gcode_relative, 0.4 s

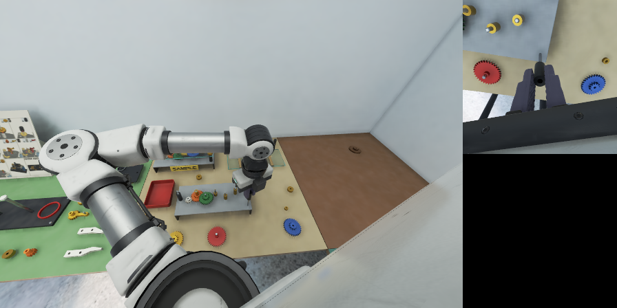R 464 -209 135, 0 0 -100, 3 -100 0, 14. Base. Camera 243 -35 594, 64 -31 -71, -43 -90 0

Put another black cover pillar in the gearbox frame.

G91 G1 X-0.1 Y0.0 Z-44.9 A0.0 B0.0 C0.0 S0.0
